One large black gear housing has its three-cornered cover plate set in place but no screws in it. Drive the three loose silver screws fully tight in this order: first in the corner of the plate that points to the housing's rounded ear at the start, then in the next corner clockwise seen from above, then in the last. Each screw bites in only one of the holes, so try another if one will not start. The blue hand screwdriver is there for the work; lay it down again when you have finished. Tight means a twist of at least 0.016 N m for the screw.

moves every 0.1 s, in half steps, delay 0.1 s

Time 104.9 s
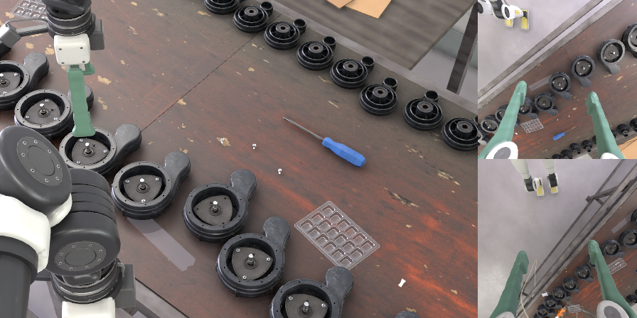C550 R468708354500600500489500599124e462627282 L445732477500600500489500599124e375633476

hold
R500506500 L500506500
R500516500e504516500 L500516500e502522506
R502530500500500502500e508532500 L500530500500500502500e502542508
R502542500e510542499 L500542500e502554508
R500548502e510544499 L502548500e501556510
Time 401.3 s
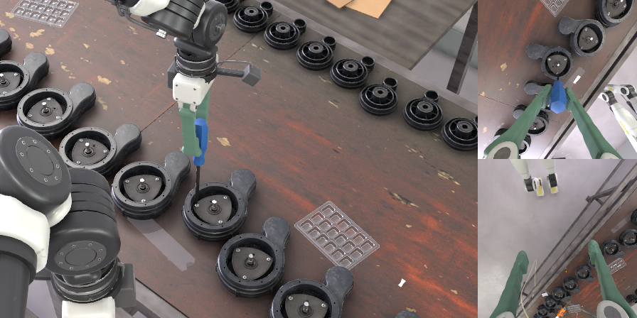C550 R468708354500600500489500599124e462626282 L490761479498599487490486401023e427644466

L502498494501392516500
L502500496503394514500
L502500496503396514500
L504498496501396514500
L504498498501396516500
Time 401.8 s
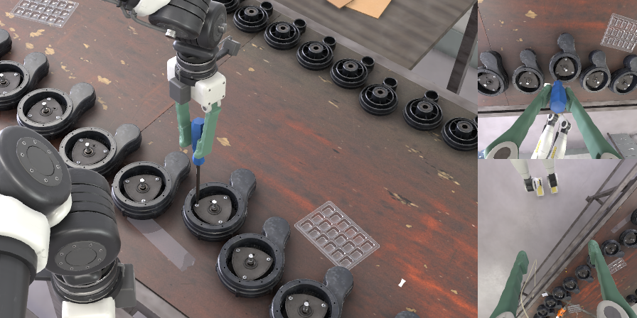C550 R468708354500600500489500599124e462626282 L490761478499599487574492433023e425649470

L504500500501396516500
L506500500503396516500
L506502500503396516500
L504500500501396514500
L504500504501396514500
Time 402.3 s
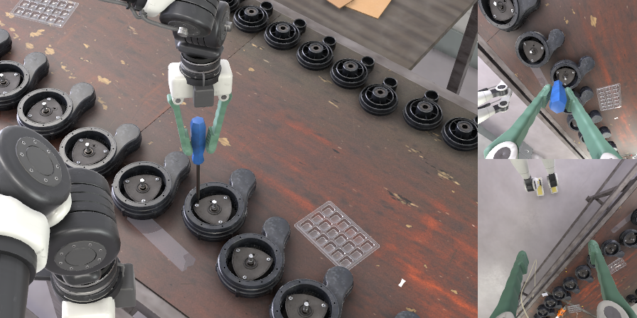C550 R468708354500600500489500599124e462626282 L492761478498599486596506526023e426655472

L502500504503396514500
L502500504503396516500e499526510
L502500504501398514500
L502502506501400514500
L500500506501400514500
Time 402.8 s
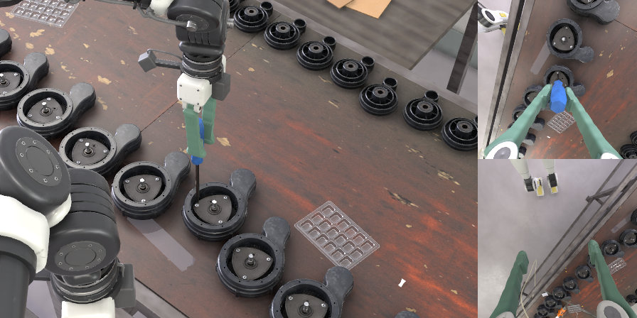C550 R468708354500600500489500599124e462626282 L493761479498599486529514595023e425661475

L498500504501400516500
L498500504503402514500
L498502502503402514500
L496500504501402514500
L496500504501402514500
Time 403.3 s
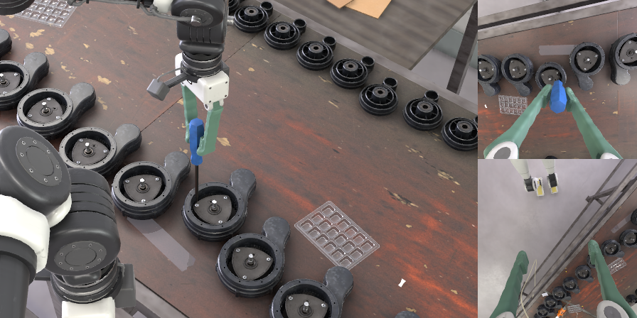C550 R468708354500600500489500599124e462626282 L493762480498599487438509578023e425665476

L496500502503422510500
L498500500500462506500
L500498500500490502500
L500500500
hold
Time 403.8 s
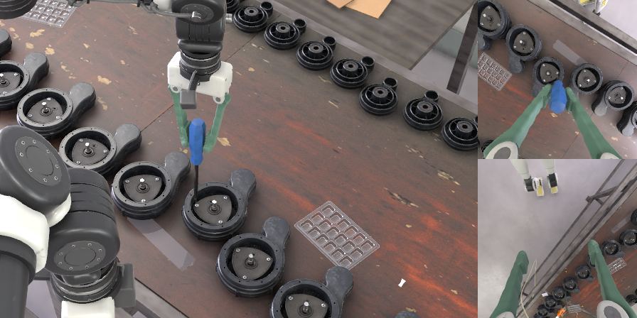C550 R468708354500600500489500599124e462626282 L492762481498599487406503534023e424667476

hold
hold
L502502498
L504504498
L502506498
L500506498e502496496
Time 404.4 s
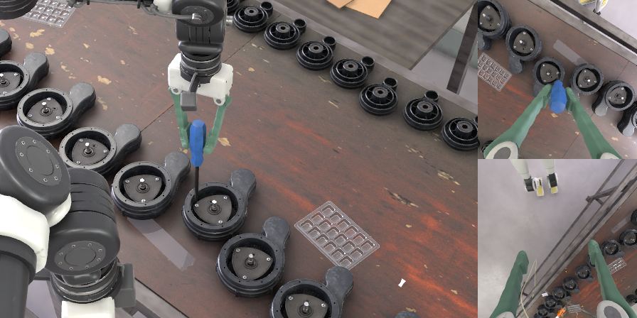C550 R468708354500600500489500599124e462626282 L492762480498599487406503534023e425667476

L500508500e502488496
Le500494500
hold
hold
hold
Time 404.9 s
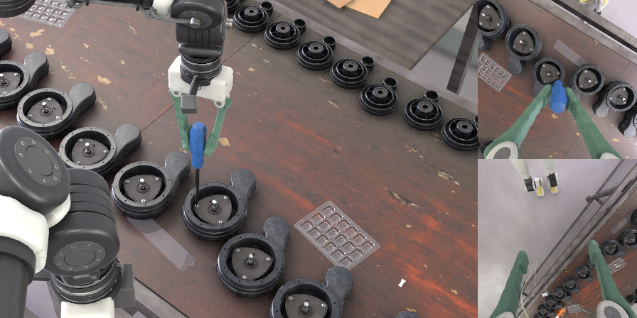C550 R468708354500600500489500599124e462626282 L492763480498599486406503534023e425666476

L502508500500510500500
L502510498500524498500
L502510498500554492500
L502510498499584488500
L502510498497598486500
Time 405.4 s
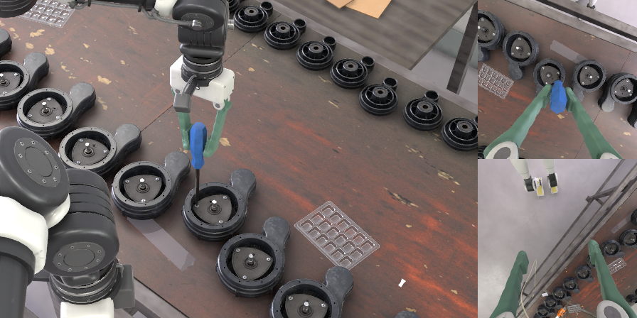C550 R468708354500600500489500599124e462626282 L493763480498599486416506554023e426665475

L502510496497604486500
L500510496499604486500
L498510496499604486500
L498510496499606486500
L496510496499606486500
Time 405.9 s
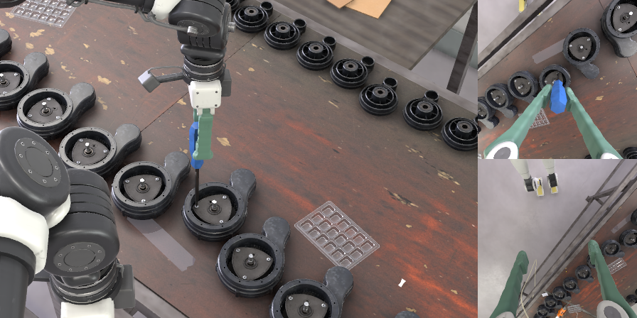C550 R468708354500600500489500599124e462626282 L493763479498599486497514599023e427660473

L496510498499604486500
L496510500499604486500
L496510500499604486500
L494510500497604486500
L494510500497606486500e498486494
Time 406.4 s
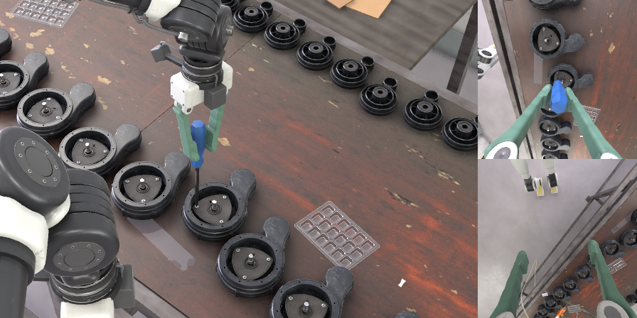C550 R468708354500600500489500599124e462626282 L492763478498599486582510556023e427653470

L494510500499606484500
L494510502499608484500
L494510502497610486500
L496510504497610486500
L496510504499610486500
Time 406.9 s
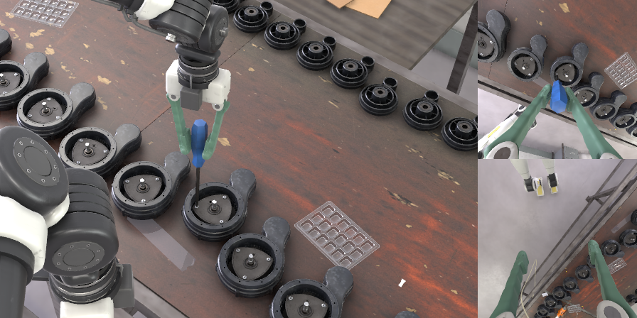C550 R468708354500600500489500599124e462626282 L491763478499599486591496460023e427648468

L496510504499610486500
L496510504499610486500
L498510506499612486500
L498510506499614486500
L500510504499616484500
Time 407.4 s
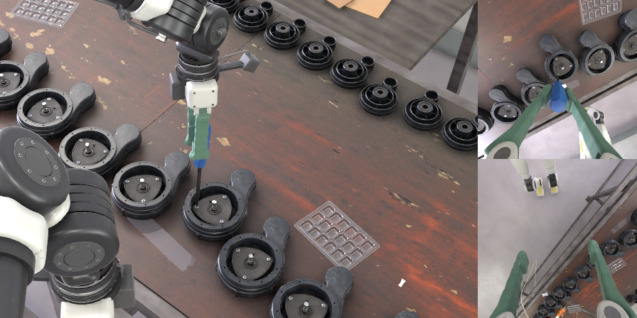C550 R468708354500600500489500599124e462626282 L491763479498599486510486401023e431643462

L500510504499612486500
L500510504499602486500e517498483
L502510502499594488500e508504496
L502510502499592488500e506506500
L502510502499592488500e506506500
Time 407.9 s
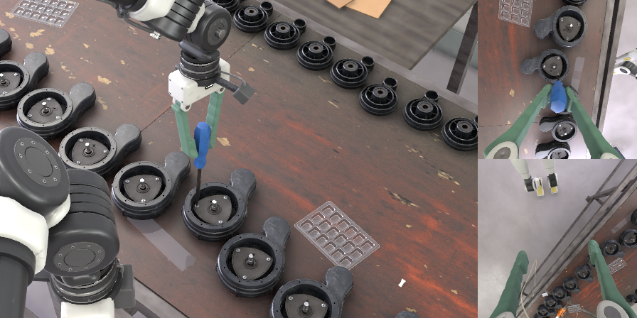C550 R468708354500600500489500599124e462626282 L491763480498599486421490440023e435641457

L502506502499574490500e498502502
L502496500500538494500
L500490500500490502500
L498490500501434510500
L494496500503396514500
